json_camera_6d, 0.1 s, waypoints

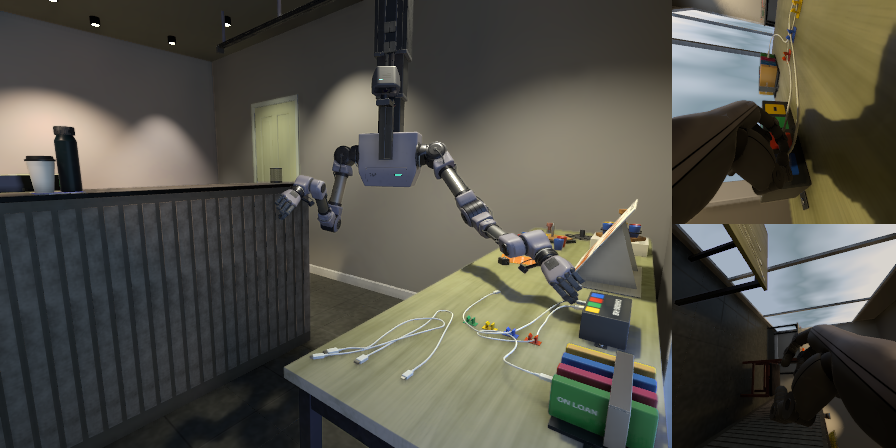R -234 -21 1395, -63 76 -13, 18 -2 -98, 16, tips 15 25 108, 23 68 109, 5 44 74, -11 40 66, -27 38 59. L 686 222 966, 54 77 -34, 55 -2 83, 0, tips 15 -40 107, 21 -49 109, 5 -45 63, -12 -43 56, -28 -40 51. Base. Camera 1239, 0 -99 -16
{"right": {"position": [-0.234, -0.021, 1.395], "rotation": [0.753, 0.645, 0.127, 0.180, -0.016, -0.984], "gripper": 0.016, "thumb": [0.015, 0.025, 0.108], "index": [0.023, 0.068, 0.109], "middle": [0.005, 0.044, 0.074], "ring": [-0.011, 0.040, 0.066], "little": [-0.027, 0.038, 0.059]}, "left": {"position": [0.686, 0.222, 0.966], "rotation": [-0.632, 0.641, 0.434, 0.554, -0.017, 0.832], "gripper": 0.000, "thumb": [0.015, -0.040, 0.107], "index": [0.021, -0.049, 0.109], "middle": [0.005, -0.045, 0.063], "ring": [-0.012, -0.043, 0.056], "little": [-0.028, -0.040, 0.051]}, "base": [0.000, 0.000, 0.000]}

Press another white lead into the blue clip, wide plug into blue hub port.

{"right": {"position": [-0.231, -0.020, 1.393], "rotation": [0.755, 0.644, 0.125, 0.179, -0.018, -0.984], "gripper": 0.015, "thumb": [0.015, 0.025, 0.108], "index": [0.023, 0.068, 0.110], "middle": [0.005, 0.043, 0.075], "ring": [-0.011, 0.040, 0.066], "little": [-0.027, 0.038, 0.060]}, "left": {"position": [0.690, 0.222, 0.965], "rotation": [-0.617, 0.654, 0.437, 0.562, -0.023, 0.827], "gripper": 0.000, "thumb": [0.015, -0.034, 0.107], "index": [0.022, -0.058, 0.108], "middle": [0.005, -0.044, 0.070], "ring": [-0.012, -0.041, 0.062], "little": [-0.027, -0.038, 0.056]}, "base": [0.000, 0.000, 0.000]}
